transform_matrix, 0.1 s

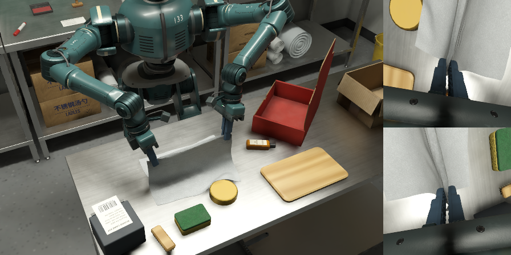R 589 -136 115, 18 25 -95, 96 18 23, 6. L 536 116 115, 26 -16 -95, -96 -19 -23, 5. Base. Camera 1450 -253 994, -73 20 -65, 26 96 0
right matrix: -0.229 0.957 0.181 0.589 0.952 0.181 0.247 -0.136 0.204 0.229 -0.952 0.115; gripper: 0.006
left matrix: 0.142 -0.955 0.259 0.536 -0.970 -0.187 -0.156 0.116 0.198 -0.229 -0.953 0.115; gripper: 0.005
base: 0.000 0.000 0.000

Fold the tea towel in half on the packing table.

right matrix: -0.249 0.927 0.280 0.611 0.949 0.176 0.262 -0.125 0.193 0.331 -0.924 0.154; gripper: 0.005
left matrix: 0.121 -0.925 0.360 0.558 -0.975 -0.179 -0.132 0.126 0.187 -0.335 -0.923 0.154; gripper: 0.000
